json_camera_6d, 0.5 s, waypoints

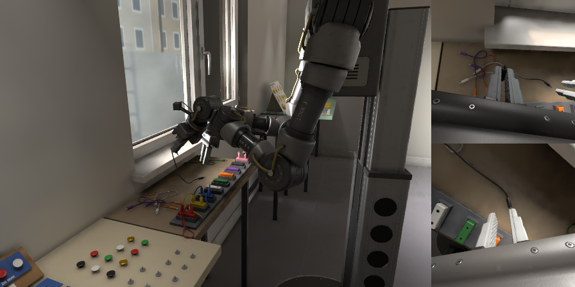R -47 69 1241, -22 94 25, -40 -32 86, 22. L -139 16 1046, -56 61 55, 56 -21 80, 8. Base. Camera 1235, -2 -96 -27
{"right": {"position": [-0.047, 0.069, 1.241], "rotation": [-0.889, -0.083, -0.450, -0.404, -0.322, 0.856], "gripper": 0.022}, "left": {"position": [-0.139, 0.016, 1.046], "rotation": [-0.610, -0.760, 0.225, 0.559, -0.212, 0.802], "gripper": 0.008}, "base": [0.000, 0.000, 0.000]}

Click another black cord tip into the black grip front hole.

{"right": {"position": [-0.067, 0.125, 1.268], "rotation": [-0.877, 0.220, -0.428, -0.473, -0.234, 0.849], "gripper": 0.022}, "left": {"position": [-0.140, 0.016, 1.046], "rotation": [-0.610, -0.760, 0.225, 0.559, -0.212, 0.801], "gripper": 0.000}, "base": [0.000, 0.000, 0.000]}
